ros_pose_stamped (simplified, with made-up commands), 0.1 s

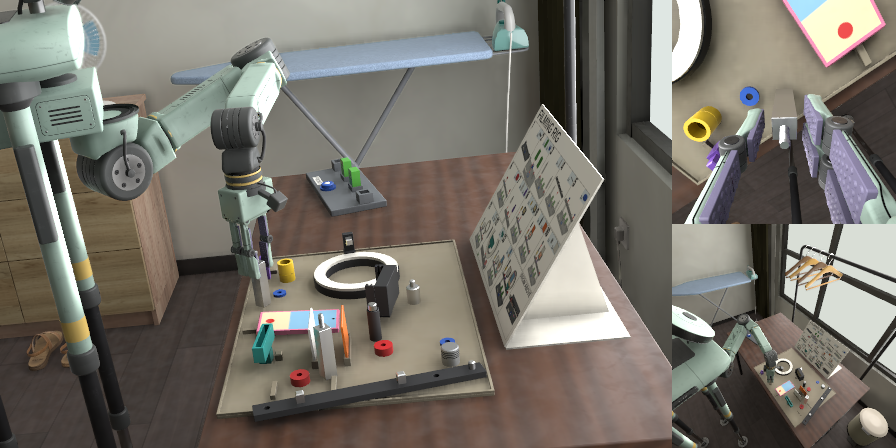R 443 -218 871, 0 0 -100, -79 -61 0, 34. Base. Camera 315 -1636 1497, 18 91 -38, 97 -23 -11
pose: {position: {x: 0.4429, y: -0.2179, z: 0.8707}, orientation: {x: -0.899, y: 0.439, z: 0.000, w: 0.001}}
gripper: {position: 0.0339}
base: {forward: 0.0000, left: 0.0000, turn_left: 0.000}

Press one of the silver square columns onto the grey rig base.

pose: {position: {x: 0.4428, y: -0.2174, z: 0.8626}, orientation: {x: -0.899, y: 0.439, z: -0.001, w: 0.000}}
base: {forward: -0.0001, left: 0.0001, turn_left: 0.000}
